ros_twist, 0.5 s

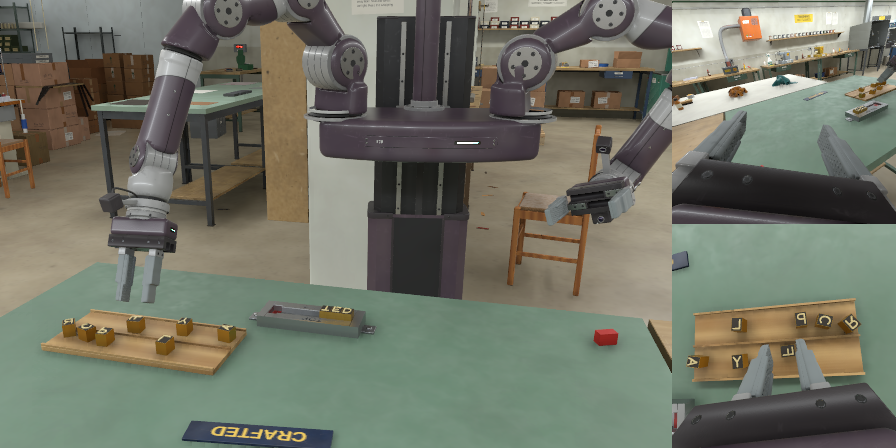R 442 -479 920, 49 -3 -87, -7 -100 0, 32. L 304 244 1033, 82 -56 -7, -56 -77 -31, 94. Base. Camera 1263 -89 1312, -95 -8 -31, -8 100 0

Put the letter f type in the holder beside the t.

right_twist: {linear: {x: 0.000, y: -0.009, z: -0.005}, angular: {x: -0.01, y: -0.02, z: -0.04}}
right_gripper: {position: 0.032}
left_twist: {linear: {x: 0.000, y: 0.000, z: 0.000}, angular: {x: 0.00, y: 0.00, z: 0.00}}
left_gripper: {position: 0.094}
cmd_vel: {linear: {x: 0.000, y: 0.000}, angular: {z: 0.000}}
